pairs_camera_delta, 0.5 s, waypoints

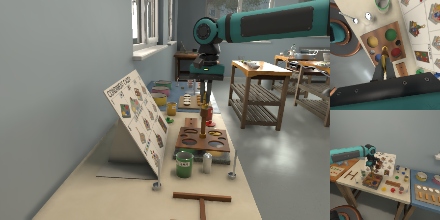R 140 -37 803, -1 95 31, -96 -10 27, 7. Camera 408, 1 -95 -31

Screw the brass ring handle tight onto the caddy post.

position x=-1 y=+0 z=+0 rotation rx=-0.7 ry=+65.5 rz=+21.2 grip=-7
